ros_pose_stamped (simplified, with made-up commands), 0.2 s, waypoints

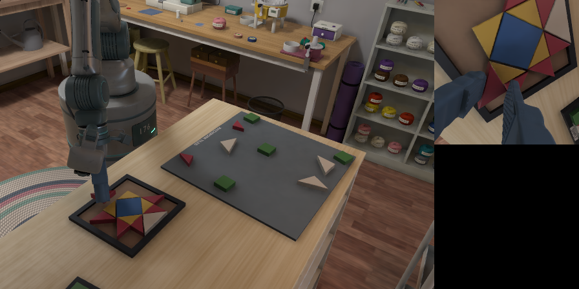R 369 -455 57, 23 -23 -94, 64 -70 33, 27. Base. Camera 874 -935 676, -34 75 -57, 89 45 6
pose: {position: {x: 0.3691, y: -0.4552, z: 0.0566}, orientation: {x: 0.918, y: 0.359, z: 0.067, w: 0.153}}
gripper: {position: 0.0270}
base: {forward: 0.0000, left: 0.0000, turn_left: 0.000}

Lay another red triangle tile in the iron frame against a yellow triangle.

pose: {position: {x: 0.3664, y: -0.4588, z: 0.0566}, orientation: {x: 0.926, y: 0.338, z: 0.057, w: 0.160}}
gripper: {position: 0.0232}
base: {forward: 0.0003, left: 0.0002, turn_left: 0.000}
